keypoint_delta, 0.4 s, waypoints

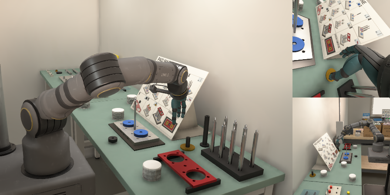R 126 377 1002, -1 100 0, 39 0 92, 68, tips 13 -1 104, 20 79 106, 5 79 105. Base. Camera 1340, 1 29 96, 100 -3 0

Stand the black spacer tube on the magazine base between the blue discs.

R611461515486500502517500496t500500500i500500500m500500500 B500500500
